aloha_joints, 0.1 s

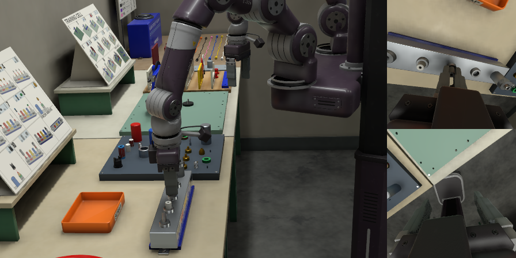R joints -20 13 25 116 0 26 20, 352 -80 155, 0 0 -100, 0 -100 0, 94. L joints 68 43 19 92 11 31 -48, 230 548 59, 6 -11 -99, 49 -86 13, 12. Torso joints 800. Base. Camera -443 1526 648, 49 -80 -35, -86 -50 -6
[1.185, 0.747, 0.337, 1.610, 0.196, 0.535, -0.842, 0.13, -0.355, 0.229, 0.444, 2.022, -0.001, 0.448, 0.356, 1.00, 0.800, 0.000, 0.000, 0.000]

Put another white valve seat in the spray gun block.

[1.163, 0.732, 0.348, 1.635, 0.131, 0.475, -0.757, 0.00, -0.356, 0.228, 0.444, 2.023, -0.002, 0.448, 0.357, 1.00, 0.799, 0.000, 0.000, 0.000]
